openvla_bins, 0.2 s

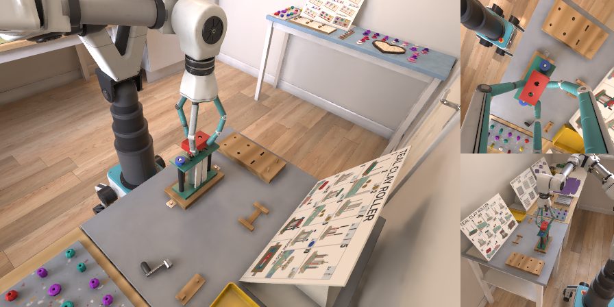R -82 -27 678, -9 72 69, 77 50 -41, 48, tips 0 -34 199, 24 14 199, -25 15 199. Base. Camera 637, 10 -72 -69

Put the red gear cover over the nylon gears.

127 130 129 131 130 129 47 128 128 128 128 128 128 128 128 128 128 128 128
